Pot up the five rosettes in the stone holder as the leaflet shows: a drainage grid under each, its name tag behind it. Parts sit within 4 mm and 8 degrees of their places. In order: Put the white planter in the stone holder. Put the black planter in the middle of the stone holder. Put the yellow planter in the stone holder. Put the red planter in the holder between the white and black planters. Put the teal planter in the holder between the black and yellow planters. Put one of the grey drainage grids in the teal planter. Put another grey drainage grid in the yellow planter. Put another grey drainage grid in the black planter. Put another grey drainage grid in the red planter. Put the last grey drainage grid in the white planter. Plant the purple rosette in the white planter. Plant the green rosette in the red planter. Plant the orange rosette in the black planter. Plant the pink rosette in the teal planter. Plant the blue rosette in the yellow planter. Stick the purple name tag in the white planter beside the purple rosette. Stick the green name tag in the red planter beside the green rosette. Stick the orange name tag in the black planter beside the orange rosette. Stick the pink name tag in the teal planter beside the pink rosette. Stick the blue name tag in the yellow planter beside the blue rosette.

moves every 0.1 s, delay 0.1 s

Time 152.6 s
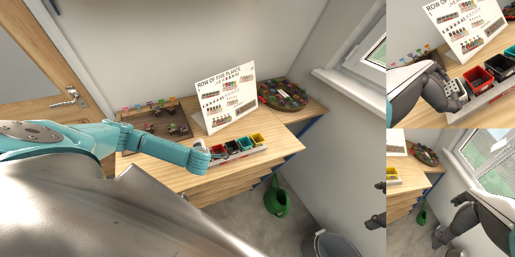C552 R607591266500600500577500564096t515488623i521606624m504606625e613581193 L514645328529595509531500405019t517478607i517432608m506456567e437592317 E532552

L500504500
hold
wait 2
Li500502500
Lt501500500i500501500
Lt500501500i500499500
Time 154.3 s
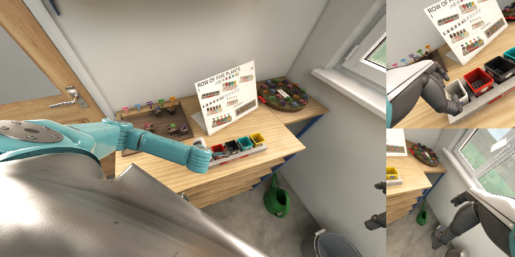C552 R607590266500600500577500564096t515488623i521606624m504606625e613581193 L513638328529595509531499405026t517482607i516425608m506456571e436589319 E532552

L487482496m500500502
L488492496
L492498497
L497499499m500500501
hold
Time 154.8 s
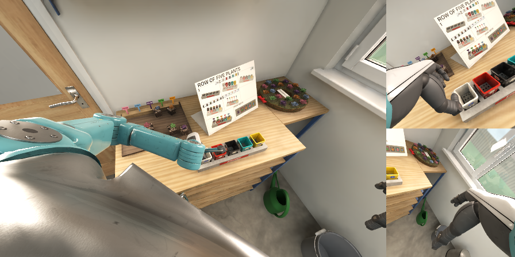C552 R607590266500600500577500564096t515488623i521606624m504606625e613581193 L507631326529595509531499405026t517481607i516425608m506456574e432587320 E532552

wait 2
Lt500501501i500499502
Lt501505508i500493510m500500511
Lt502514515i501481516m498486534
Lt500524515i503476513m498463546
Lt497525508i504482506m498443536
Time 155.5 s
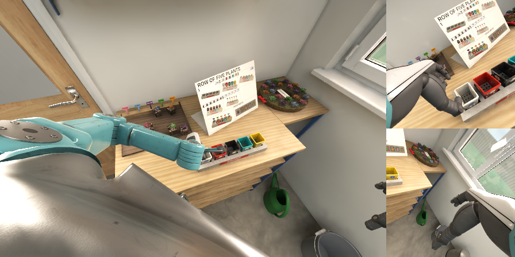C552 R607590266500600500577500564096t515488623i521606624m504606625e613581193 L507631327529595509531499405057t518495622i517405624m504443609e432587320 E532552

Lt499517501i504493501m500458516
Lt499507499i503496499m500476502
Li501497499m500488499
Lt499501500m500492500
hold
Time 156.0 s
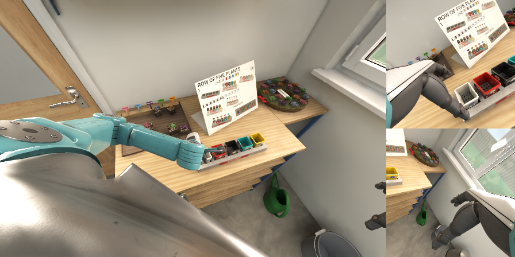C552 R607590266500600500577500564096t515488623i521606624m504606625e613581193 L507631327529595509531499405096t516512623i521394624m504395625e432587320 E532552

hold
L495500511500503502500t500495501i500510501m500507500
L490500524499506504500t500489502i500516502m500512500
L486500535499509506500t500487501i500514501m500511500
L483501541498511508500t500488501i500512500m500512500
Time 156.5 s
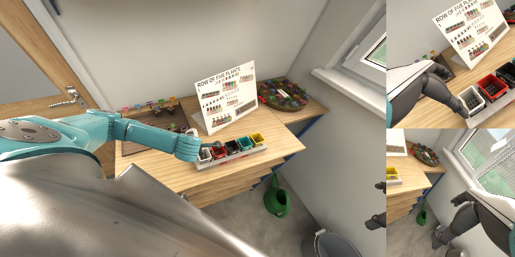C552 R607590266500600500577500564096t515488623i521606624m504606625e613581193 L503631335524597506524500403083t515504624i521409626m504404625e427582323 E532552

L483500543498512508500t500493500i500510500m500512500e479471511
L483500542499513509500i500510500m500512500e482472509
L483500542500514509500t500498498i500504500m500512500
L482501543500513509500t500493499i500505500m500505500
L482503543500512508500t500489500m500505500
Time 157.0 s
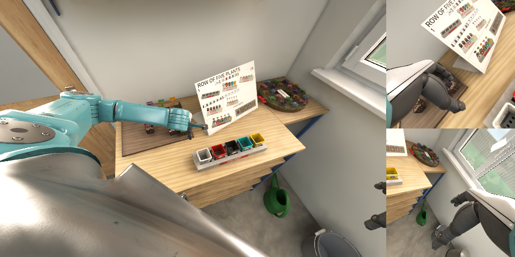C552 R607591266500600500577500564096t515488623i521606624m504606625e613581193 L494632358508600500500500400058t515493624i521421626m504421626e418569327 E532552

L484505540501511507500t500494500i500501500m500501500
L489509527501507505500t500497500i500504499m500504499
L494512513501503503500i500501500m500501500
L497509505i500501500
L499505502500501500500t500495500i500502500m500501500
